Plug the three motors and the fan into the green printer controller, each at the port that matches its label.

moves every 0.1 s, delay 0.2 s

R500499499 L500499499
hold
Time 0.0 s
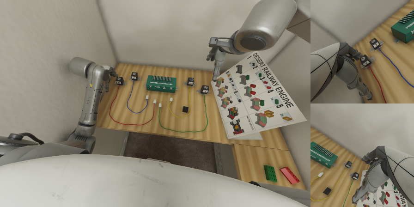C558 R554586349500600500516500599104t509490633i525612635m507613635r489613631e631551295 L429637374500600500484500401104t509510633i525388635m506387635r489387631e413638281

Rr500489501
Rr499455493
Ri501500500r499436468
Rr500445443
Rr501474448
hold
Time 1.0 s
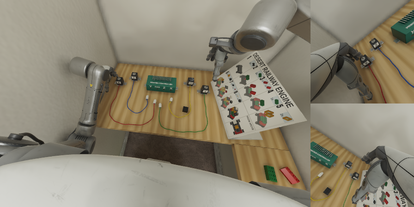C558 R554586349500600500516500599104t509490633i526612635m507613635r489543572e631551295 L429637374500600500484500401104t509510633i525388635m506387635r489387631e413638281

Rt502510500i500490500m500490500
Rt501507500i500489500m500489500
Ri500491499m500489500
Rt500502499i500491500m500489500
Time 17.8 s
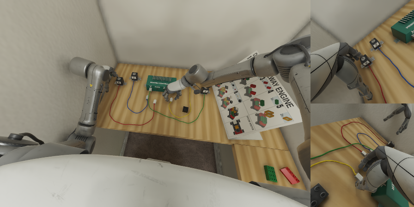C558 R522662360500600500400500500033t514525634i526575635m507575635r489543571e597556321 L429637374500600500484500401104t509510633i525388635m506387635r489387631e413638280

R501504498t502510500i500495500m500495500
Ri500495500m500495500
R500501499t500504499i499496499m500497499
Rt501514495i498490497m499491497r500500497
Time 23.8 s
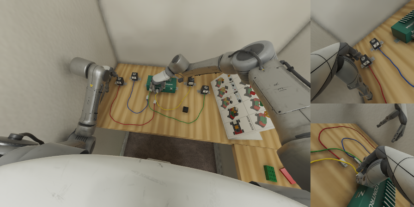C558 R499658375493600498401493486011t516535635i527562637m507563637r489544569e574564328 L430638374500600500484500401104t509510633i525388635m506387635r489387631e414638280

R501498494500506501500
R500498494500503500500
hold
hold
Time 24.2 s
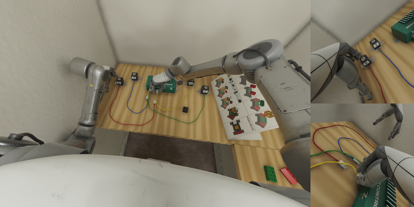C558 R498658373492600499400492497011t516534635i527560636m507562637r489544570e578562327 L429638374500600500484500401104t509510633i525388635m506387635r489387631e413638280

R501499499
hold
R501499501
R501498502
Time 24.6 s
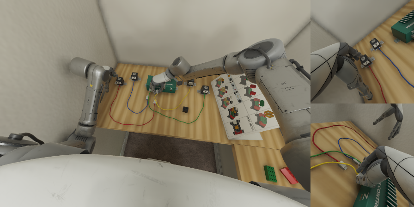C558 R498658373492600499400492497011t516534635i527560636m507562637r489544570e578562327 L429638374500600500484500401104t509510633i525388635m506387635r489387631e413638280

R502498502
R501499501
R500500500
R500501499
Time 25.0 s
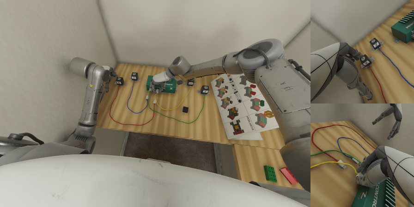C558 R499658375492600499400492497011t516534635i527560636m507562637r489544570e578562327 L430638374500600500484500401104t509510633i525388635m506387635r489387631e413638280

R498501500
R495500500
R496499501
R499498501
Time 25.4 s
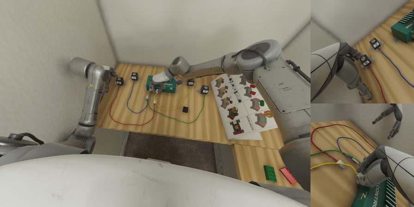C558 R497658375492600499400492497011t516533635i527560636m507561636r489544570e576563327 L429638374500600500484500401104t509510633i525388635m506387635r489387631e413638280

R503498501500496500500
R505499501501492500500
R505500502501492500500
R505499502500494500500
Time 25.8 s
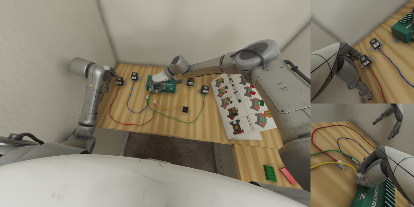C558 R498658375492600498401492493011t516533636i527560636m507561637r489544570e576563328 L429638374500600500484500401104t509510633i525388635m506387635r489387631e413638280

R504499502500496500500
hold
R502499501
hold
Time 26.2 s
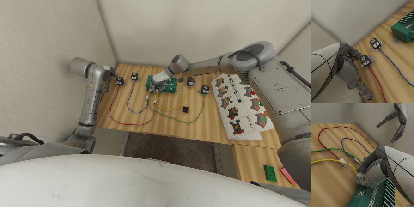C558 R499658375492600498401492485011t516534635i527561636m507562637r489544570e574564328 L430638374500600500484500401104t509510633i525388635m506387635r489387631e414638281

R502499502501501500500t501509497i498494498m500493497
R504499506503505501500t503525491i496487495m499486493r500500499
R507499510504509501500t505540481i494479490m498478488r500500497
R508498513503507502500t508550471i492472486m497471483
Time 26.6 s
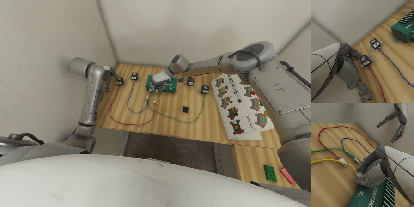C558 R499658375492600498401492486010t516535635i527561636m507562637r489544570e574564328 L430638374500600500484500401104t509510633i525388635m506387635r489387631e414638280

R509499514503504503500t507548471i493470485m497470482r500500497
R510499515503502504500t507546472i495467485r500500497
R508499514503502504500t507546472i492469485
R504499509502502501500t507545472m497468481r500501497
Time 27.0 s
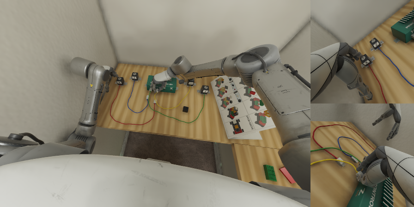C558 R500658378488599501401488493007t517541634i528564637m507565638r489544566e578566328 L430637375500600500484500401104t509510633i525388635m506387635r489387631e414638282

R501499501501501498500t507546472i491469485r500501497
R500499500501501497500t507546472
Rt507547472r500501498
Rt507547471m497468481r500501498
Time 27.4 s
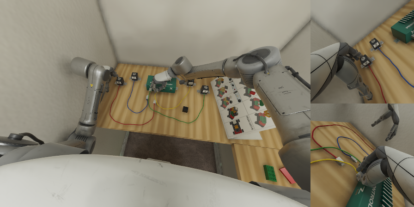C558 R500658377487599502401487493007t517540634i528562637m507564638r489545562e579567326 L430638374500600500484500401104t509510633i525388635m506387635r489387631e414638281

R502499501t507548471
Rt507547473i492473488m497471483r500501499
R502499500t504536482i493480491m498477487r500500502
R501499499t500511496i497497497m499494494r500497506
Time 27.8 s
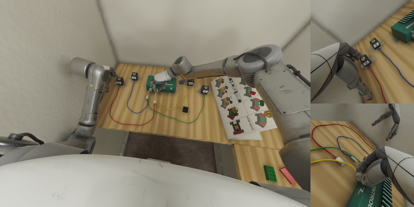C558 R500658377488599502401488493007t517539634i528561636m507564638r489546560e579566326 L430638374500600500484500401104t509510633i525388635m506387635r489387631e414638281

R501499499t498492500i500509499m500506497r500498507
R501496500501501500500t498489500i502510498m501508497r500499506
R500488492t498487500i500511499m501508498r500500506
R498481482500503500500t499493500i500508499m500505499
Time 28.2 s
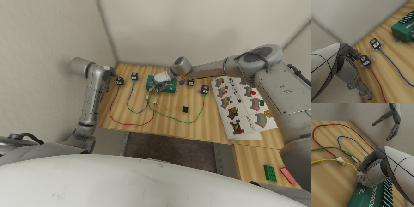C558 R500658376488599502401488493013t516537634i526566636m507568636r489544566e579566326 L430638374500600500484500401104t509510633i525388635m506387635r489387631e413638280

R496481468499507498500t500498500i500502500m500501500r500499503
R494487456498510496500t500501501i500498501m500499501
R493496450498512496500
R493505452498512496500t500501500
